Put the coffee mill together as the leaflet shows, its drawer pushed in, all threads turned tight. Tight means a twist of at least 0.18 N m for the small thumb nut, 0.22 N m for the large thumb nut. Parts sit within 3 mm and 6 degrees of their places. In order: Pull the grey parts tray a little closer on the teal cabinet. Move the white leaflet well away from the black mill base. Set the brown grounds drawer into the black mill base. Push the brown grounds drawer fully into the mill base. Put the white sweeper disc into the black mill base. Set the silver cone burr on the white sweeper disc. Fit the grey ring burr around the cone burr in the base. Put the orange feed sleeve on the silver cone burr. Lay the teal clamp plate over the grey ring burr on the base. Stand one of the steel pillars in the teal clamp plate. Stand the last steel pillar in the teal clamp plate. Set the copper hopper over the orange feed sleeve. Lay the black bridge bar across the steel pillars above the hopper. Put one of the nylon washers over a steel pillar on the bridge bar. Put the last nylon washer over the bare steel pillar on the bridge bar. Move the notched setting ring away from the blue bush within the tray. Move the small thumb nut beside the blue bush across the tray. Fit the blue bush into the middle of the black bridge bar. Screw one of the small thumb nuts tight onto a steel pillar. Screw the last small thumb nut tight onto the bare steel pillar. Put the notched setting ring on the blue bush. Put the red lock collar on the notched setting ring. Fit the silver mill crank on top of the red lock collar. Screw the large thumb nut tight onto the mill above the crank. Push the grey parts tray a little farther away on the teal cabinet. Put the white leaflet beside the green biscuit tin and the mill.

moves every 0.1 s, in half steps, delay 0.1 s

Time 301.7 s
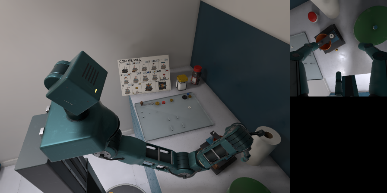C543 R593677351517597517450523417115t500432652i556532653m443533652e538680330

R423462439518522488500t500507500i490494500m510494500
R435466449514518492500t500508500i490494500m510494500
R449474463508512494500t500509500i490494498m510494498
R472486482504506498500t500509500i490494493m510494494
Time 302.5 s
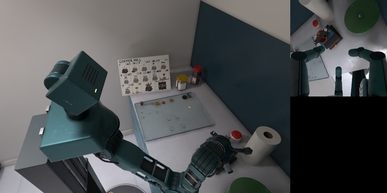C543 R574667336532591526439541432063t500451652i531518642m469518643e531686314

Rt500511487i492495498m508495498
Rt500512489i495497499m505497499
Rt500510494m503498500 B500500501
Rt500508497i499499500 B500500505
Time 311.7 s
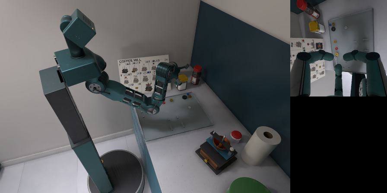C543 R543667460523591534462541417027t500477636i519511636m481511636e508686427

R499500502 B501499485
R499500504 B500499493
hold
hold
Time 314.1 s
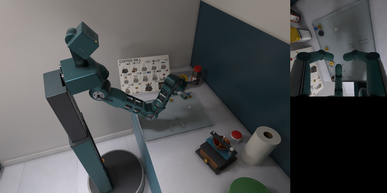C543 R556696462517596523447529420027t500477636i519511636m481511636e505703431

R555582536487514511500
R555580538487514511500
R557582538485514511500
R555584538485514511500
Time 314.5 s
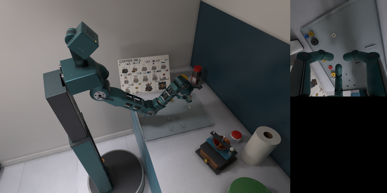C543 R568714469509599512437515424027t500477636i519511636m481511636e504705440

R551584535488514509500
R548582532490512508500
R536572523492510506500
R522554513495506503500
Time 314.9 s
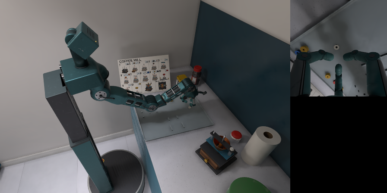C543 R578733476500600502429501429027t500477636i519511636m481511636e506700446

R511530507
R505510503
hold
R500500500
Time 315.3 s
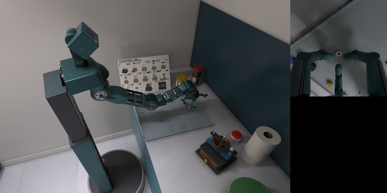C543 R580738477499600500428500431027t500477636i519511636m481511636e507698448

hold
hold
R500510498498502500500
R500522498
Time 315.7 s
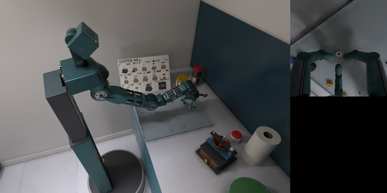C543 R581739477500600500428500431027t500477636i519511636m481511636e506698448

R500526500
R502522500
R500522500
R500522500
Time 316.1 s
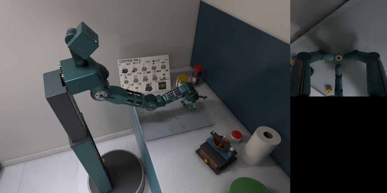C543 R581744477500600499427500431027t500477636i519511636m481511636e506699448

R500514500
R500504500
Rm499501500
hold
Rt500502500i498499500m502499500
Rt500505500i496498500m504498500
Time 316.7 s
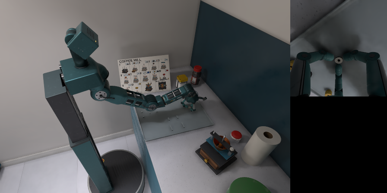C543 R581746477500600500427500431027t500477636i519511636m481511636e505700448

hold
Rt500504501i496498501m504498501
Rt500503501i496498501m504498501
Rt500503500i496498500
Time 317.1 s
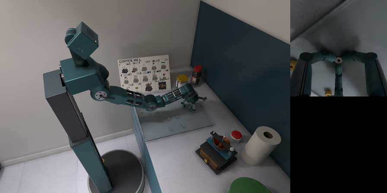C543 R581746477500600500427500431018t500482636i515509636m485509636e505700448

Rt500504500i496497500m504498500
Rt500500499i498499498m502499498
Rt500502498i496497497m505497497
Ri496497496m505497496
hold
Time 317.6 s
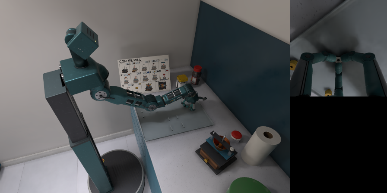C543 R581746477500600500427500431014t500484636i513507636m487508636e505700448

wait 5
R500500500
R500486500
R501468496
R505444479500506498500
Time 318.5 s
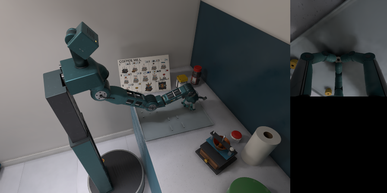C543 R581744477500600500427500431014t500484636i513507636m487508636e505700448

R506430456500512500500
R510430432500516500500
R512438414500518500500
R514444407500522502500
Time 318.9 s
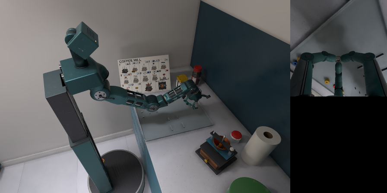C543 R582730465501600500421501438014t500484636i513507636m487508636e508698444

R514446405500522502500
R514448405500522502500
R512450404500522500500
R515450403498522500500
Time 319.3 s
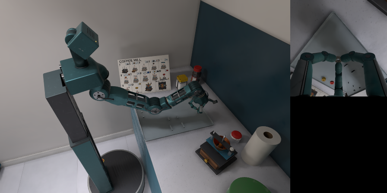C543 R586718445500600500412500452014t500484636i513507636m487508636e512693434

R515452403498522501500
R515450403500522502500
R513452402500522500500
R513452402499522498500
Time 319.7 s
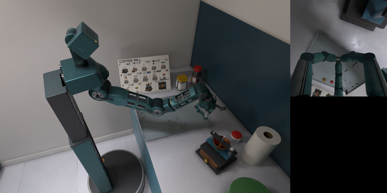C543 R589707423499600500405499468014t500484636i513507636m487508636e516685424

R513454402498522500500
R515456401500522500500
R515460403500522500500
R513472419499520498500
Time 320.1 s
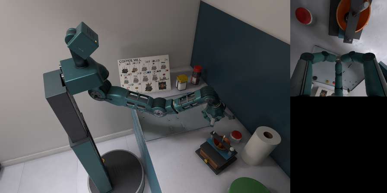C543 R592698401500600500401500484014t500484636i513507636m487508636e518674413

R510486441499516498500
R506494466
R503498488500504500500i497498498m504497497
hold
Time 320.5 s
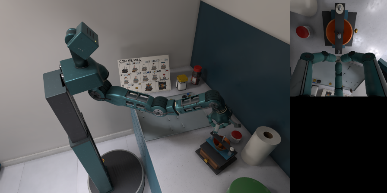C543 R593695390500600500400500494014t500484636i513507636m487508636e518665406

R501500502498500500500
hold
R500500500
hold
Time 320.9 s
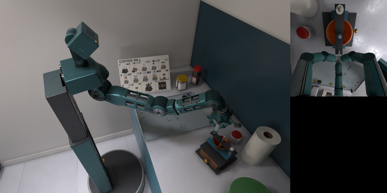C543 R594695390500600499400500494014t500484636i513507636m487508636e518665406

hold
R498514501502500500500
R496526501
R496528499502500500500
R498522500
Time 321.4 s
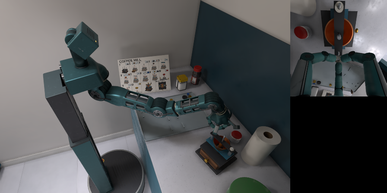C543 R593698390500600500400500494014t500484636i513507636m487508636e518667406

R500518500
R500518502
R500520502
R500520500
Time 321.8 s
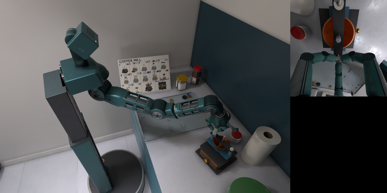C543 R593703390500600500400500494014t500484636i513507636m487508636e517671406

R500520500i497497498m503497497
R500520500i497497498m503497497
Ri497497498m503497497
Rt500503498i497497498m503497498
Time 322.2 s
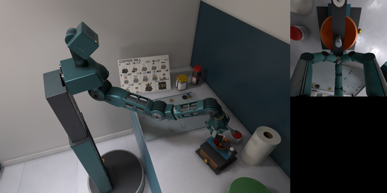C543 R593707390500600500400500494014t500484636i513507636m487508636e517673406

R500502500i497497498m503497498
Ri497497498m503497498
Rt500502499i498498499m503497499
Rt500501500i499499500m501499500
Rt500499500i501500500m499500500
Rt500498500i501501500m499501500
Rt500497500i502501500m498501500
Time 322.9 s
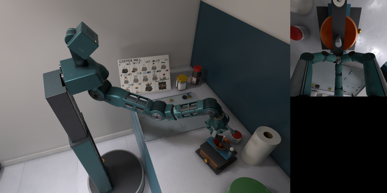C543 R593707390500600500400500494014t500484636i513507636m487508636e517673406

Rt500497500i503502500m497502500
Rt500495500i505503500m495503500
Rt500494500i505503500
hold
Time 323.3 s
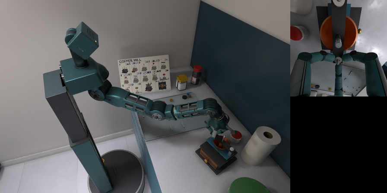C543 R593707390500600500400500494023t500479636i517510636m483510636e517674406

Rt500496501
Rt500500501
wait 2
Rt500501500
R500496500
R500476500t500501500
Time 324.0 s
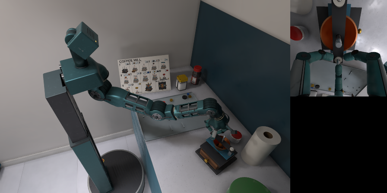C543 R593707390500600500400500494028t500477636i519511636m481511636e517674406

R500450500
R500430502
R500420502
R498430501
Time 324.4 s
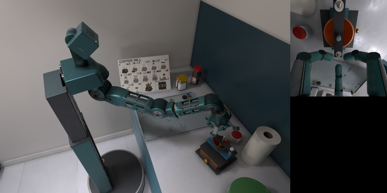C543 R593698390500600500400500494028t500478636i519511636m481511636e518667406

R498450500
R500474500
hold
hold
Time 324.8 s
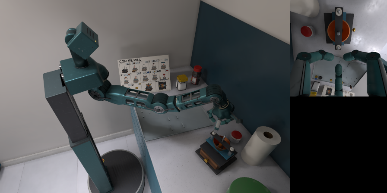C543 R593686390500600500400500494028t500478636i519511636m481511636e519659405

hold
R500500500
Rt500497503i502501503m497501503
Rt500486511i513508512m486508512
Rt500466517i533519518m467519518
Rt500449513i546527513m454527513
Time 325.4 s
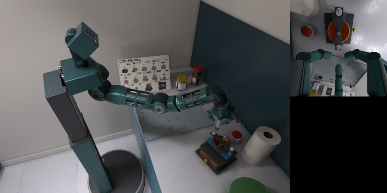C543 R593686390500600500400500494044t500469644i526515644m474515644e519659405

Rt500456505i541524504m459523504
Rt500473499m475514498
Rt500487498
hold
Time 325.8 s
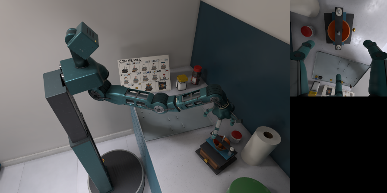C543 R593686390500600500400500494146t500420653i571541653m429541653e519659405

hold
hold
hold
R495510530500492500500t500509500i495497500m505497500
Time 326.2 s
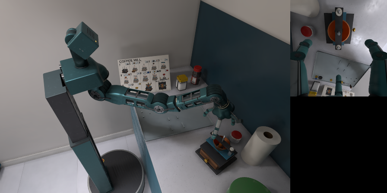C543 R593686390500600500400500494148t500415652i573542652m427542652e519659405

R490522559500484500500t500513500i490494500m510494500
R487532581500480500500t500512500i489494500m511494500
R486534593500476500500t500508500i490494500m510494500
R485536597500474502500t500505500i490494500m510494500
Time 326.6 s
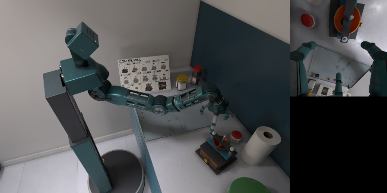C543 R591691404500600500402500482127t500428653i562536653m438536653e519668411

R483536597501474502500t500504500i490494500m510494500
R484536595502476500500t500505500i490494500m510494500
R484536595500476500500t500507500i490494500m510494500
R485536597500476500500t500508500i490494500m510494500
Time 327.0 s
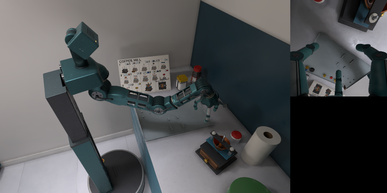C543 R588699425500600500407500464105t500435653i551529652m449529652e518679421

R485536597501474502500t500509500i490494500m510494500
R484536595501474502500t500509500i490494500m510494500
R484536595500476500500t500509500i490494500m510494500
R484536595500476500500t500508500i490494500m510494500
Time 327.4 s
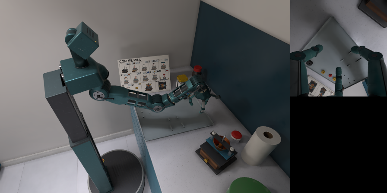C543 R584707446499600500416500446079t500446653i539522653m461522653e516686432

R486534595502476500500t500510500i490494500m510494500
R486536595502476500500t500512500i495497500m505497500
R484538595500474498500t500512500i496498500m504498500
R484538595500474500500t500512500
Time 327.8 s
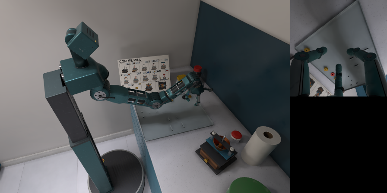C543 R581715467499600500427500432056t500458653i529517653m471517653e513690443

R484538593502476500500t500503499i493496498m507496498
R486538593502476499500t500502500i499499500m501500500
R484542593500476498500t500503499i498499499m502499499
R485546589500476500500t500509498i494496498m506496498
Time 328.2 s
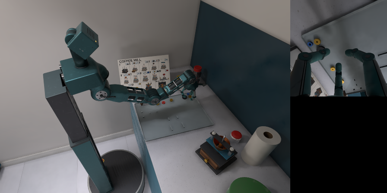C543 R577724488499600500441500419046t500465652i525515652m475515652e510691452

R487550583502478500500t500501500i501501500m499501500
R492548562502482499500t500500501i503502501m497502501
R495540540500488498500
R500524518
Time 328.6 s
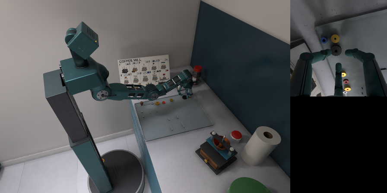C543 R575734503499600500454500411044t500468652i526515652m474515652e508688460

R501508506
hold
hold
hold
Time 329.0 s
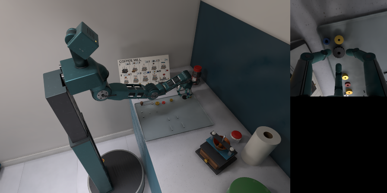C543 R575736505500600500455500411046t500469653i527516652m473516652e508687462

R500506500
R502514499500498500500
R502524499
R502528500
R500522500
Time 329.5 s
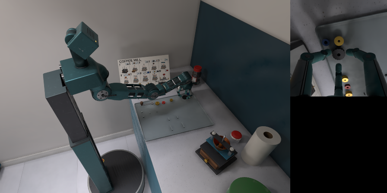C543 R575739505500600500456500410046t500469653i527516652m473516652e508687462

hold
Rt500499500
hold
Rt500503500i498499500m502499500
Rt500505500i496498500m504498500
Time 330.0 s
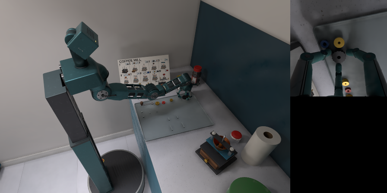C543 R575742505500600500456500410046t500468653i527516652m473516652e508688462

Rt500505500
Rt500505500i496498500m504498500
Rt500505500i496498500m504498500
Rt500505500i496498500m504498500
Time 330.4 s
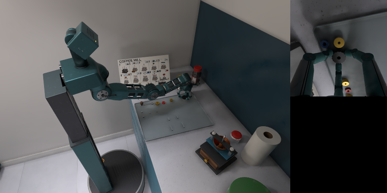C543 R575742505500600500456500410037t500474653i524514652m476514652e508688462

Rt500502499i498499499m502499499
Rt500506497i493496497m507496497
Rt500510495i487493494m512493494
Rt500511495i486492494m514492494
hold
Rt500510496
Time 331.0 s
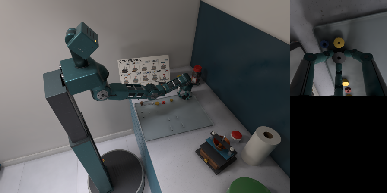C543 R575742505500600500456500410033t500476652i522513652m478513652e508688461

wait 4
R500498500
R498486500
R497474495
R487474476
R474484455
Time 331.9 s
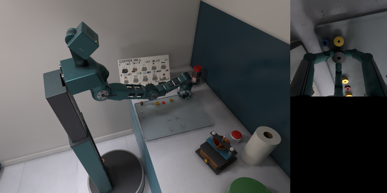C543 R575739504500600500456500410033t500476652i522513652m478513652e507689461

R463494440
R459498431
R459500429
R460502433
